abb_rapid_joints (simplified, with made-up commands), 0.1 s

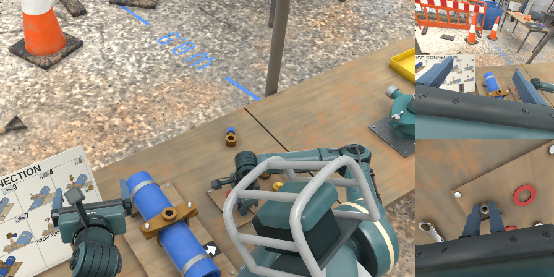R joints 71 44 -82 107 -105 89 -16, 435 -179 25, 1 -1 -100, 98 -21 1, 16. L joints 25 97 44 125 -73 72 30, 330 291 535, 90 -33 -29, -35 -94 -1, 110. Torso joints 344. Base. Camera -317 457 1327, 58 -39 -71, -54 -84 2
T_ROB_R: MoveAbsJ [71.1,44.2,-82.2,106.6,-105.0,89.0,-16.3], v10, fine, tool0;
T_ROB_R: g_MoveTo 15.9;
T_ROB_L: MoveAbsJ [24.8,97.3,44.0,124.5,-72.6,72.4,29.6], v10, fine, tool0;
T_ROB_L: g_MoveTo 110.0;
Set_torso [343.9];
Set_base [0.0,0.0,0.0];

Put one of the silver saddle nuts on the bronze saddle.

T_ROB_R: MoveAbsJ [73.2,43.9,-80.7,107.5,-102.8,91.6,-14.5], v150, fine, tool0;
T_ROB_R: g_MoveTo 0.4;
T_ROB_L: MoveAbsJ [24.8,97.3,44.0,124.6,-72.6,72.5,29.6], v10, fine, tool0;
Set_base [0.1,0.0,0.0];
